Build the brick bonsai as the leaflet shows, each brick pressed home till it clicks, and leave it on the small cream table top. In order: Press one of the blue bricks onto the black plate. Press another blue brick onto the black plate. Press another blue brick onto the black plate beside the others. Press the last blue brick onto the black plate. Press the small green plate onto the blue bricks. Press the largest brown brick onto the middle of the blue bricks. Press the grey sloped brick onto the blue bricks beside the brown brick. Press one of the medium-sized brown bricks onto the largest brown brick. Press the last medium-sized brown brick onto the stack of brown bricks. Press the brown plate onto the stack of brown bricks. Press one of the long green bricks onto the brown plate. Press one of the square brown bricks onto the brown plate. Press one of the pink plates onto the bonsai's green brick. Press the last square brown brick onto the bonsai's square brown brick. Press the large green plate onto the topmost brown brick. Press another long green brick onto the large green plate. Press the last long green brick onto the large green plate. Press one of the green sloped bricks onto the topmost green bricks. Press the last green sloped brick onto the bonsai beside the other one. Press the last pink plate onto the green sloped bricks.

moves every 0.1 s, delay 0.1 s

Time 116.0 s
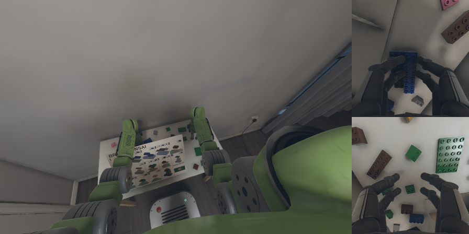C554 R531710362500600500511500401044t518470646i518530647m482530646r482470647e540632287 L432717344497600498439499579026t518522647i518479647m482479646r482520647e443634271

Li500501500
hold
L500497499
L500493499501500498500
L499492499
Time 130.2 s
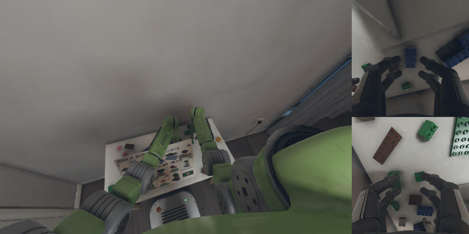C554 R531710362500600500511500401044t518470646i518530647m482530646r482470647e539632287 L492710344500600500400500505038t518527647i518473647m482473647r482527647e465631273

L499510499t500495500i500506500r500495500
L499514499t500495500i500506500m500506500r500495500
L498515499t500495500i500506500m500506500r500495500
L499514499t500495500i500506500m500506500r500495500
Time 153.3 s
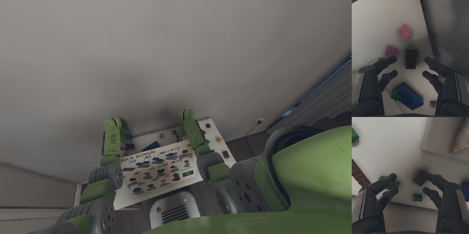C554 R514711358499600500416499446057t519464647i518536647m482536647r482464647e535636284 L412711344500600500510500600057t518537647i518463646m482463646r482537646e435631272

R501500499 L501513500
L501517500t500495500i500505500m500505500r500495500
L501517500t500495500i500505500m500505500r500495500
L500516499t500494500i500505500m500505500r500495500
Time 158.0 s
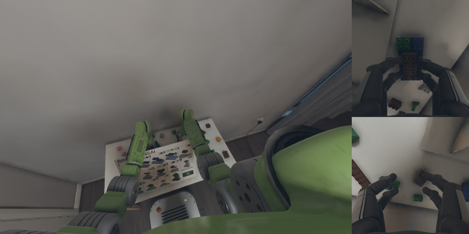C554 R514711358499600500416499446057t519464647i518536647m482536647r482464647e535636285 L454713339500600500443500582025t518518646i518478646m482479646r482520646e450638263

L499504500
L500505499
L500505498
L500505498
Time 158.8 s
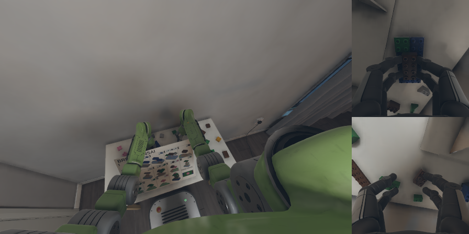C554 R514711359499600500416499446057t519464647i518536647m482536647r482464647e535636286 L454716340500600501442499582024t518518646i518477646m482478646r482519645e450638265

L500515494
L500515493
L499517492
L499519491
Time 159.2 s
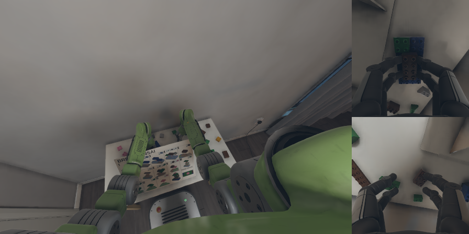C554 R514711359499600500416499446057t519464647i518536647m482536647r482464647e535636286 L454717340500600501442499582024t518518646i518478646m482479646r482519645e450638265

L500500500500500500500
hold
hold
hold
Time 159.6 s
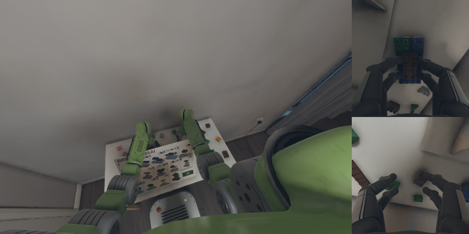C554 R514711359499600500416499446057t519464647i518536647m482536647r482464647e535636285 L454716340500600501442499582024t518518646i518478646m482479646r482519645e450638264

hold
hold
hold
hold
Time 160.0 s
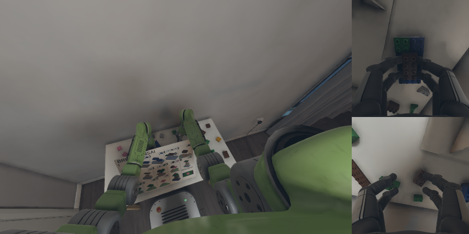C554 R514711358499600500416499446057t519464647i518536647m482536647r482464647e535636285 L454716340500600501442499582024t518518646i518478646m482479646r482519646e450638264

hold
Lt500484494i500523492m500522492r500478492
Lt500501500i500501500m500501500r500499500
L499502499i500499500m500499500r500501500
Lt500501500i500499500m500499500r500501500
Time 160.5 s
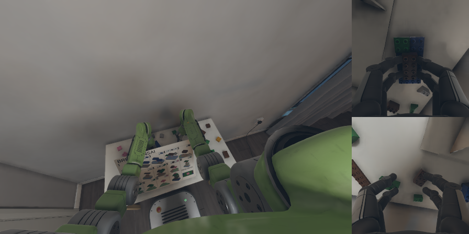C554 R514711359499600500416499446057t519464647i518536647m482536647r482464647e535636285 L454716340500600501442499582027t518520646i518476646m482477646r482521646e450638264

L499501498t500501500i500499500m500499500r500501500
L500499498t500502500i500499500m500499500r500502500
L500496499t500509500i500493500m500493500r500508500
L500493499t500510500i500493500m500493500r500509500
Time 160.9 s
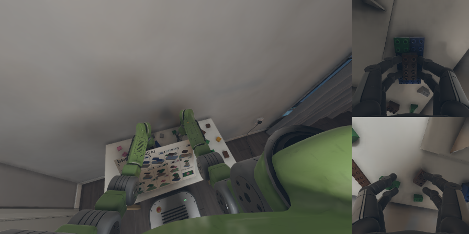C554 R514711358499600500416499446057t519464647i518536647m482536647r482464647e535636285 L454716339500600501442499582031t518522646i518474646m482475646r482523646e450638263

L500488499t500507500i500495500m500495500r500506500
L500485498500501500500t500502500i500499500m500499500
L498485499500505500500i500501500
L496486500500511499500
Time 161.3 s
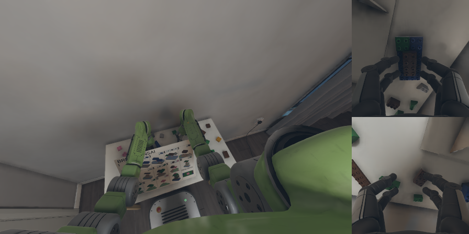C554 R514711358499600500416499446057t519464647i518536647m482536647r482464647e535636285 L454712339500600501443499582045t518530646i518469646m482470646r482530646e450638262

L493489500500520500500
L491492499500526500500
L489495499500527500500
L489497500500525500500
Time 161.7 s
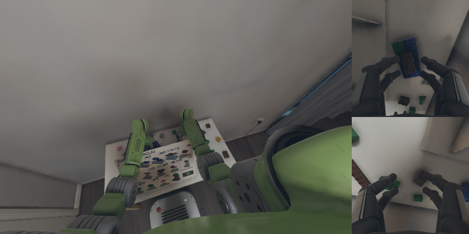C554 R514711358499600500416499446057t519464647i518536647m482536647r482464647e535636285 L451707340501600501471499596044t518530646i518470646m482470646r482530646e449637262

L489498500500518500500
L490498500500512500500
L493499499
hold
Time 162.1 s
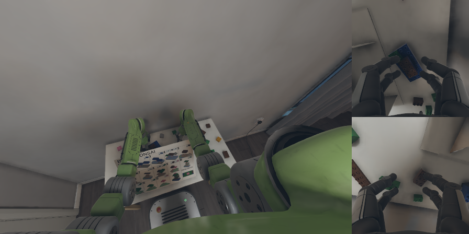C554 R514711358499600500416499446057t519464647i518536647m482536647r482464647e535636285 L446707340501600501495499600044t518530646i518470646m482470646r482530646e447636262

L500499499500500501500
hold
hold
L500500499 B500499499
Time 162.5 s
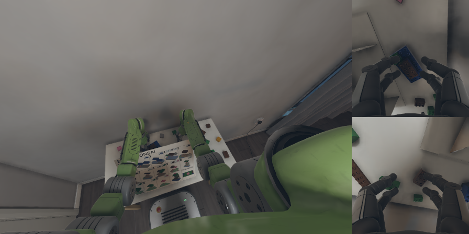C554 R514711358499600500416499446057t519464647i518536647m482536647r482464647e535636285 L446707340500600501495499600044t518530646i518470646m482470646r482530646e447636262

B500493490
B500483473
B499472455
B499463443
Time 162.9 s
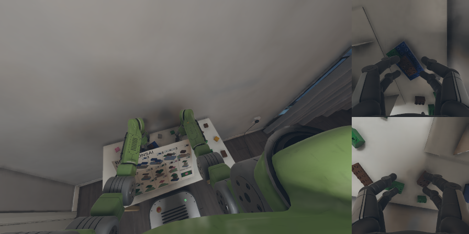C554 R516711359500600500416500446057t519464647i518536647m482536647r482464647e541636285 L448707340501600501495499600044t518530646i518470646m482470646r482530646e453636265

B499459438
B499461440
B499468449
B499478465
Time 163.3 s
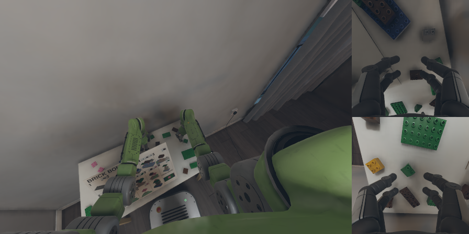C554 R513712357498600499416498446057t519464647i518536647m482536647r482464647e535636283 L445707339499600500495500600044t518530646i518470646m482470646r482530646e447636262

B500490484
hold
hold
hold
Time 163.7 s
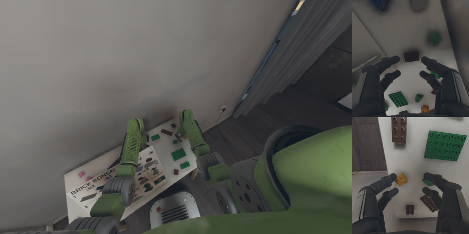C554 R513711358499600500416499446057t519464647i518536647m482536647r482464647e534636285 L445707340500600501495499600044t518530646i518470646m482470646r482530646e446636263

hold
hold
hold
hold
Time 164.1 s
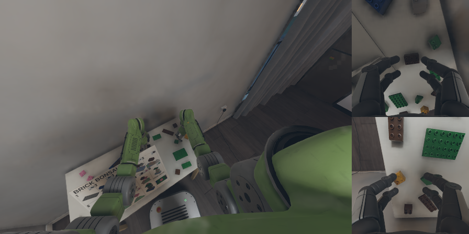C554 R514711358499600500416499446057t519464647i518536647m482536647r482464647e535636284 L446707340500600501495499600044t518530646i518470646m482470646r482530646e448636262

hold
hold
hold
L492498500t500499500i500502500m500502500r500498500
